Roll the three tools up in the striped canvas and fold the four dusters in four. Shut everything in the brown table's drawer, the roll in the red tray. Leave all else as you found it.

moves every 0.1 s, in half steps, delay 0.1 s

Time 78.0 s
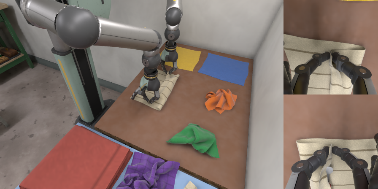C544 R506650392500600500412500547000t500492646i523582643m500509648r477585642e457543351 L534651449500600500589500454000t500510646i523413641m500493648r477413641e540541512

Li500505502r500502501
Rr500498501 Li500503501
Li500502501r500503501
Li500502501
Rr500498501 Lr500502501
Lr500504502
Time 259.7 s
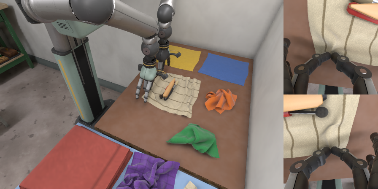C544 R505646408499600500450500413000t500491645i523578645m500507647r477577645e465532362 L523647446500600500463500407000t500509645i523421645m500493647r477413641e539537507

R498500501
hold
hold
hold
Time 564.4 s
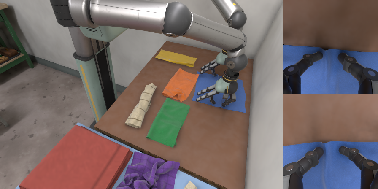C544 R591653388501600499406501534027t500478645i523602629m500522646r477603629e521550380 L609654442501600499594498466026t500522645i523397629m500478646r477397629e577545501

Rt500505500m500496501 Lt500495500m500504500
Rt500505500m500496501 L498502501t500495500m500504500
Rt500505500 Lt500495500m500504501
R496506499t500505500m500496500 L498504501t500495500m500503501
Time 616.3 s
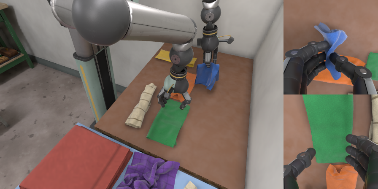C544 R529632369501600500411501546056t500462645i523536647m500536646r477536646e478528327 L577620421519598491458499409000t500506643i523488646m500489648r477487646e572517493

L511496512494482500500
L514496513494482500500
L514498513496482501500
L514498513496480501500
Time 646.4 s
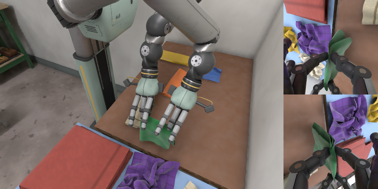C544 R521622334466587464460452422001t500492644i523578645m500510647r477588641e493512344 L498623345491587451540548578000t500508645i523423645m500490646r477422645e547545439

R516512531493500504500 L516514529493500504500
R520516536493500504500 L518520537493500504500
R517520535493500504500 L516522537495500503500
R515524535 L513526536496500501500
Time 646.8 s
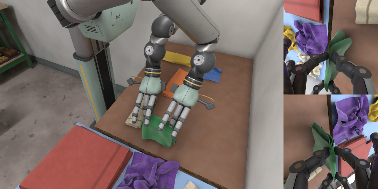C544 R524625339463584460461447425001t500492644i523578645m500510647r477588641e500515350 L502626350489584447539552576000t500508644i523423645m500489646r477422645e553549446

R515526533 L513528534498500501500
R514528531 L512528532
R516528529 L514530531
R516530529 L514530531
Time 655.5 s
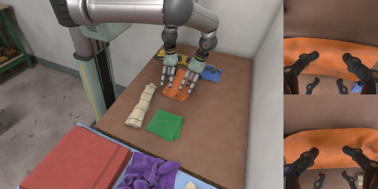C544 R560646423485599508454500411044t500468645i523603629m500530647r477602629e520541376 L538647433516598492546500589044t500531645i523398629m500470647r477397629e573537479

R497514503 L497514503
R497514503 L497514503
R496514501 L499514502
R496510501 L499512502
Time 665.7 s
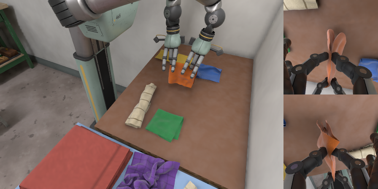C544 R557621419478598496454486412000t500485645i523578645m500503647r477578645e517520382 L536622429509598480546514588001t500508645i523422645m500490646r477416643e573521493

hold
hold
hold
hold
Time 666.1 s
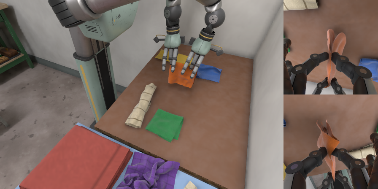C544 R557621419478598496454486412000t500485645i523578645m500503647r477578645e517520382 L536622429509598480546514588001t500508645i523422645m500490646r477416643e573521493

R491496488498500501500 L491496488498500501500
R485494475 L485494475497500503500
R477492458496500501500 L477494460495500503500
R470492448493500504500e485472483 L470494448495500503500
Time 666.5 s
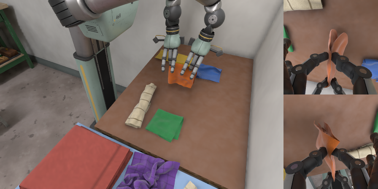C544 R556620415478597495454485412000t500485645i523578645m500503647r477578645e516519380 L534621425508597478545516588001t500508645i523422645m500490646r477416643e573521491

R467494445493500504500e484470486 L467494445492500502500
R467494445493500504500 L468496446492500502500
R468496446493500504500 L468496446493500504500e490504461
R470498448493500504500 L469498446493500504500e488504460
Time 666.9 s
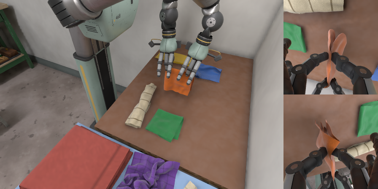C544 R549619403475596489455479413000t500485645i523578645m500503647r477578645e513513375 L527620413506596473545521587001t500508645i523422645m500490646r477416643e571523481

R470506448491500504500 L470506448491500504500
R471514452489500507500 L471514452489500505500
R477516460491500506500 L478516462491500504500
R485512475495500503500 L485512475493500504500
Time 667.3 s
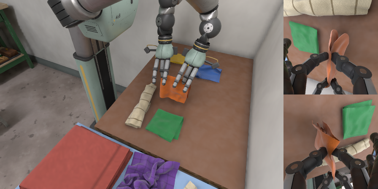C544 R543621392471594483456471415000t500486645i523578645m500503647r477578645e511512370 L521622402502594467544528585001t500508645i523422645m500490646r477416643e568526473

R491506488496500501500 L491506488
hold
hold
hold
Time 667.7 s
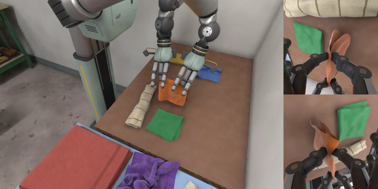C544 R542623389471594481456469416000t500486645i523578645m500503647r477578645e511513369 L520624399501594465544531585001t500508645i523422645m500490646r477416643e568528471

hold
hold
hold
hold
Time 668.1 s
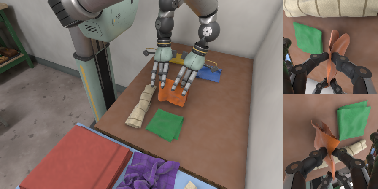C544 R542623389471594481456469416000t500486645i523578645m500503647r477578645e511513369 L520624399501594465544531584001t500508645i523422645m500490646r477416643e568528471

hold
hold
hold
hold
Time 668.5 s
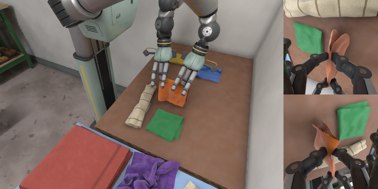C544 R542623389471594481456469416000t500486645i523578645m500503647r477578645e511513369 L520624399501594465544531584001t500508645i523422645m500490646r477416643e568528471

hold
hold
hold
R499508502 L499508502
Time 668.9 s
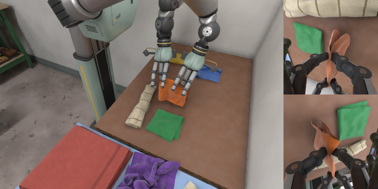C544 R542623389471594481456469416000t500486645i523578645m500503647r477578645e511513369 L520624399501594465544531584001t500508645i523422645m500490646r477416643e568528471

R500518506498500501500 L500518506498500501500
R503528510 L503528510
R505536513498500501500 L506536515498500501500
R508536516498500501500 L507538519e513528519
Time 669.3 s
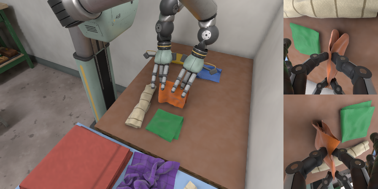C544 R542628390470593480456468416000t500486645i523578645m500503647r477578645e513516371 L521629400501593464543532584001t500508645i523422645m500490646r477415643e569532472

R510536522 L510536522498500501500e512524522
R511534526 L511534526
R511530526 L511532528
R511528528498500499500 L513530528498500501500
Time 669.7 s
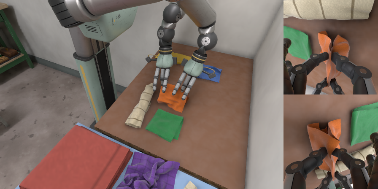C544 R545636395470593480456467416000t500486645i523578645m500503647r477578645e517523376 L523637405500593463543533584001t500508645i523422645m500490646r477415643e572537476

R514528529 L514528529
R514526529 L512526530
R514526529 L512526532
R514524531 L514524531
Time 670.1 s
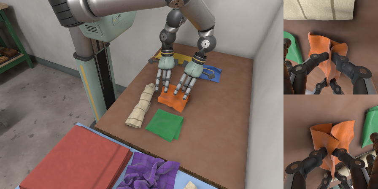C544 R548642402470593479456466417000t500486645i523578645m500503647r477578645e520529383 L527643412500593463543534584001t500508645i523422645m500490646r477415643e575543484

R514524531 L514524531
R515522533 L514524531e509514541
R514520531498498501500 L514522531e507510544
R513516526e507526542 L513516526498500501500e506510540
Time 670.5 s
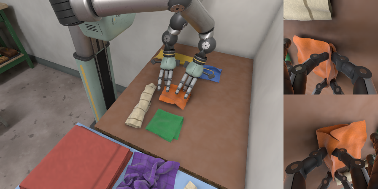C544 R552647409469593478456466417000t500486645i523578645m500503647r477578645e522535391 L530648419500593462543534584001t500508645i523422645m500490646r477415643e576547493

R507512521e502524524 L507512521e504510530
R503504510 L501502510e502504514
L500496500e503498505
hold
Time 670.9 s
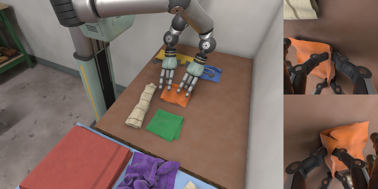C544 R554650413469592477457465417000t500486645i523578645m500503647r477578645e523539398 L532651422500592461543535583001t500508645i523422645m500490646r477415643e577548499

hold
hold
R499498502502500499500 L499498502502500499500
R499498504503500497500 L500498506504500499500
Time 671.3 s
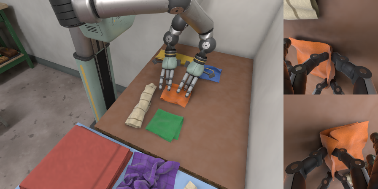C544 R554650413469593478457466417000t500486645i523578645m500503647r477578645e523539398 L532651422500592462543535583001t500508645i523422645m500490646r477415643e577548499

R502498506503500497500e500510494 L502498508503500497500
R502498508505502497500e502516491 L503498510505500497500
R503500512506502498500e500512492 L503498512505500497500
R503500510505500497500 L503500510505500497500
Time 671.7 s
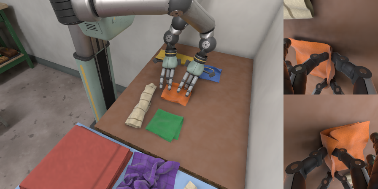C544 R555649414471594481456469416000t500486645i523578645m500503647r477578645e523540395 L533650424501594465544531584001t500508645i523422645m500490646r477415643e577546498

R503498510 L503500510506500498500
R503494505503500497500 L501494504
L499498502
hold
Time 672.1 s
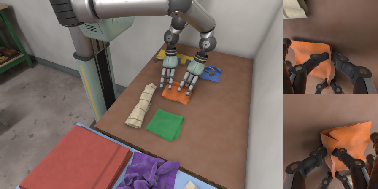C544 R556650416473595484455472415000t500486645i523578645m500503647r477578645e523540394 L534651426502595468544528585001t500508645i523422645m500490646r477415643e577546497

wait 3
Rt500513494i500502499m500480488r500502499 Lt500487494i500498499m500520491r500497498
Rt500505498i500511494m500494495r500512494 Lt500497497i500490495m500508495r500489493
Rt500496500i500517490m500510499r500516491 Lt500509500i500482490m500495500r500484488
Rt500493500i500519488m500516500r500521486 Lt500513500i500482489m500490500r500485489
Rt500491501i500516489m500518501 Lt500514501i500487491m500489501
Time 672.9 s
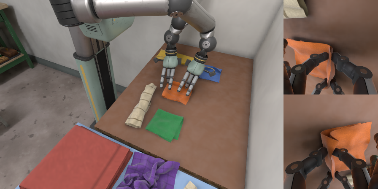C544 R556650416473595484455473415002t500486644i523586641m500505646r477587641e523540394 L534651426502595468544528585003t500510644i523414641m500490646r477410639e577545497

Rt500494501i500511492m500512501r500508493 Lt500509501i500490492m500492501r500495496
Rt500497500i500505496m500504500r500504496 Lt500504500m500497500r500496496
Ri500502498 Lr500497497
Lr500497497
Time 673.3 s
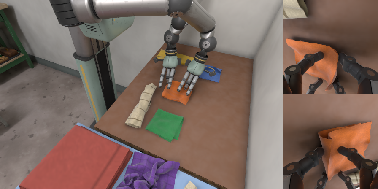C544 R556650416473595484455473415025t500478645i523602629m500521647r477600631e523540394 L534651426502595468544528585024t500522645i523399630m500480647r477400632e577545497

Lr500497498
R498498501502500499500 L499498502501500498500
R499498504504500499500 L502498506505500497500r500496497
R503498510507500496500 L504498509507500496500r500498498
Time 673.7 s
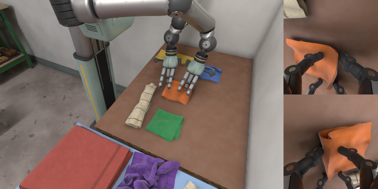C544 R556650416473595484455473415025t500478645i523603629m500520646r477602629e523540394 L534651427503595468544528585024t500522645i523397629m500480646r477399631e577545497

R504498515511500495500 L505498513511500493500
R507498519511500493500 L506498517513500493500
R509500518513500493500 L507500519513500495500r500498498
R507502521513500493500 L507500521513500495500r500497497
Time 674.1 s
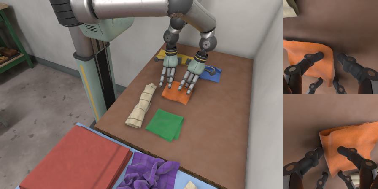C544 R558650420476597491455480413025t500478645i523603629m500520646r477602629e523539391 L536651430507597475545519587024t500522645i523397629m500480646r477400631e577543493

R507502519513500493500 L509500520513500493500
R507498519513500495500 L509498518513500493500
R509490518513500495500 L507492519513500493500
R506480517511500493500 L506480517511500493500
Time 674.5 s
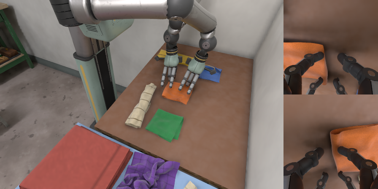C544 R560650425480598500454491412025t500478645i523603629m500520646r477602629e522540387 L538651434511598484546509588024t500522645i523397629m500480646r477400631e576541489

R506468515509500494500 L506468515509500494500
R504462509507500496500 L501462510507500496500
R503460503 L497460505506500498500
R501464498502500499500 L495464503e493468498
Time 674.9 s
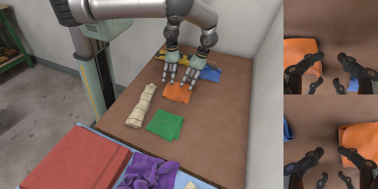C544 R562644428484599507454499411025t500478645i523603629m500520646r477602629e521537382 L540645438515598491546502589024t500522645i523397629m500480646r477400631e575535487

R501472498 L494472502
R499482498 L494482502
R498490499
hold
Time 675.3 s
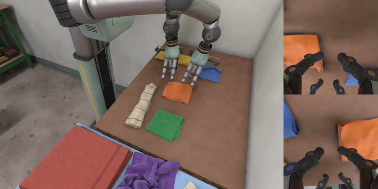C544 R563638428485599508454500411025t500478645i523603629m500520646r477602629e520533381 L539639439515599492546500589024t500522645i523397629m500480646r477400631e574529487

hold
R498500501 L498498499
B499500504
B494499516
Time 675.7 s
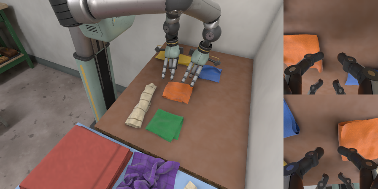C544 R563638428484598508454500411025t500478645i523603629m500520646r477602629e520533381 L539639439515599492546500589024t500522645i523397629m500480646r477400631e574529487

B488497532
L495498503499500498500 B483495547
B479493558
B477492564
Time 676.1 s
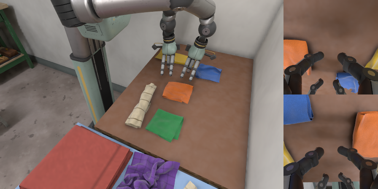C544 R560638442484598506464500407025t500478645i523603629m500520646r477602629e523533389 L536639450516599494536500593024t500522645i523397629m500480646r477400631e566529498

B477492567
B478493565
B480494557
B484495545
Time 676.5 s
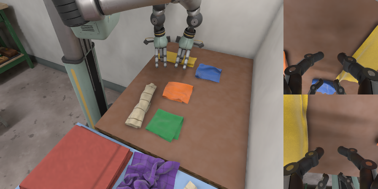C544 R551638466483598502483500401025t500478645i523603629m500520646r477602629e525533407 L526639469517598497517500599024t500522645i523397629m500480646r477400631e546529522

B490497530
B495499514
hold
hold
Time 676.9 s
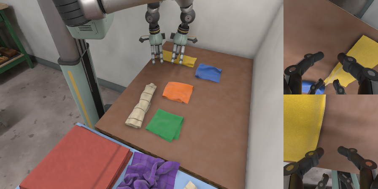C544 R547638474483599501491499400025t500478645i523603629m500520646r477602629e525533416 L521639475517598498510500600024t500522645i523397629m500480646r477400631e535529532

R498498499
hold
hold
hold
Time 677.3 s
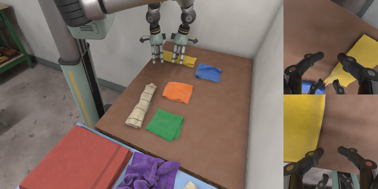C544 R547638474483598501491500400025t500478645i523603629m500520646r477602629e525533415 L521639475517598498510500600024t500522645i523397629m500480646r477400631e535529532

L498498499
hold
hold
hold
B497499508
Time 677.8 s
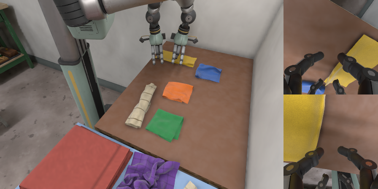C544 R547638474483598501491500400025t500478645i523603629m500520646r477602629e525533415 L521639475517598498510500600024t500522645i523397629m500480646r477400631e535529532

B492497522
B487495538
B483494551
B480493561
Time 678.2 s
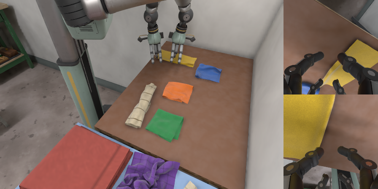C544 R543638480482598500497500400025t500478645i523603629m500520646r477602629e524533420 L517639480517599500503500600024t500522645i523397629m500480646r477400631e527529538

B478492566
B477491567
B479492562
B481493556
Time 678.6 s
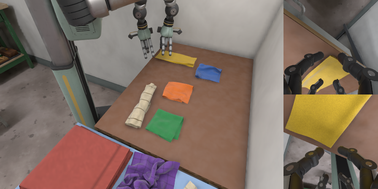C544 R527638500483599497516499401025t500478645i523603629m500520646r477602629e521533437 L502639495517598503484500599024t500522645i523397629m500480646r477400631e501529553

B486495543
B491497528
B496499512
hold
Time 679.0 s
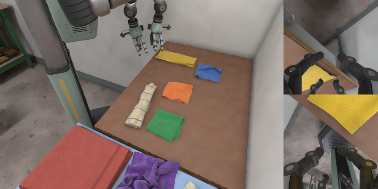C544 R514638511484599494530499404025t500478645i523603629m500520646r477602629e517533448 L490639502517598505471500596024t500522645i523397629m500480646r477400631e481529560

hold
hold
hold
R499496490500506500500t500498500m500502500 L500496500500508500500t500502500m500498500
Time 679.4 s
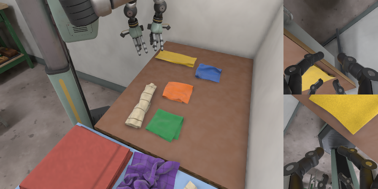C544 R515638511484598494530500405025t500478645i523603629m500520646r477602629e517533448 L490639503516599505470500596024t500522645i523397629m500480646r477400631e481529560

R506496482500514500500t500494500m500506500 L505494503500516500500t500506500m500494500
R512494474500524500500t500491500m500509500 L511494503500524500500t500509500m500491500
R515494469499530498500t500492500m500508500 L514492505501530502500t500508500m500492500
R516494467499530498500 L516492504502532501500t500506500
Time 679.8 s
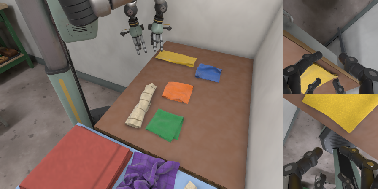C544 R516637508483598496520499402033t500474645i523603629m500525646r477602629e519533444 L491638503517598503481500598033t500526645i523397629m500475646r477400631e479529563

R516494467500532500500t500497500 L518492506502532499500
R514494467500532500500 L517494504500534500500
R515494469499530498500 L517494504501534502500
R515494471499530498500 L520494505501532502500e488492511
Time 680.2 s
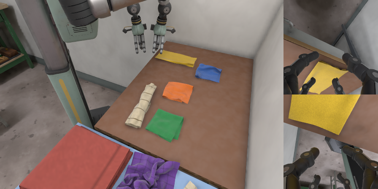C544 R520636502483599500496499400043t500469645i523603629m500530647r477602629e524534434 L496637505517599499507499600043t500531645i523397629m500470646r477400631e476528567

R516496473499532498500 L522494505500532500500
R516496473500532500500 L523494502500534500500
R514496474500530500500 L523496502500534500500
R514498476499530498500 L523496502500532500500
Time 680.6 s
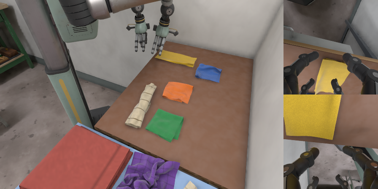C544 R524636496485599503472499404043t500469645i523603629m500530647r477602629e527535426 L501636506515599495532499595044t500532645i523397629m500470646r477400631e473527570

R515498478499532498500 L526496504501532502500
R513496478500532500500 L526496504501534502500
R513496480502532499500 L525498502500534500500
R516498481501532498500 L527498501502534499500
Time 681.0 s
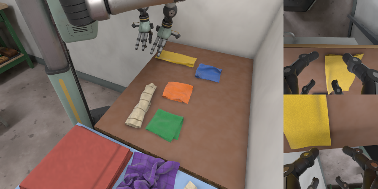C544 R528635491486599507450499414043t500469645i523603629m500530647r477602629e529537418 L506636507513599492555500584044t500532645i523397629m500470646r477400631e472527571

R513500480499530498500 L529498501502534499500e507492488
R512498482500530500500 L529498501500532500500
R514498484499532498500 L530498503500532500500
R515498486499530498500 L530498503501532502500
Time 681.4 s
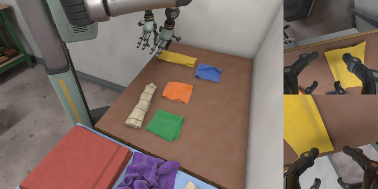C544 R531635487489599510430500428043t500469645i523603629m500530647r477602629e530539412 L513636507510599489574499567044t500532645i523397629m500470646r477400631e473525570

R513498486500532500500 L531498500501534502500
R513498488500532500500 L531498500500534500500
R513498488499530498500 L530498503500532500500
R512498491499532498500 L532498502502532499500
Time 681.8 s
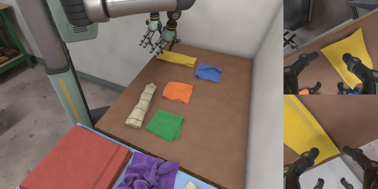C544 R535635485492599512415500447043t500469645i523603629m500530647r477602629e530540407 L520635508506599487589500546044t500532645i523397629m500470646r477400631e475525567

R513500493500534500500 L535498501502530499500
R513500493500534500500e500502494 L539498500500530500500
R514500492499532498500 L540500502500530500500
R513500495499532498500 L542502502500530500500e522498463
